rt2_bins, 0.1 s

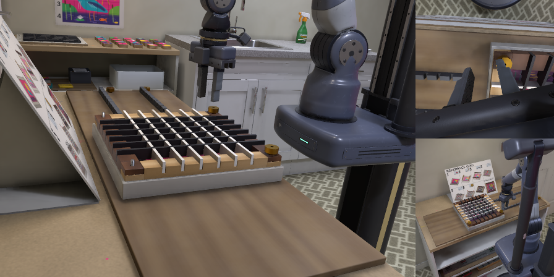R 391 -31 102, 0 0 -100, -41 91 0, 36. Base. Camera 740 858 329, -35 -87 -34, -94 34 9

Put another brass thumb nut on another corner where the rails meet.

0 130 114 128 128 129 158 170 128 128 128
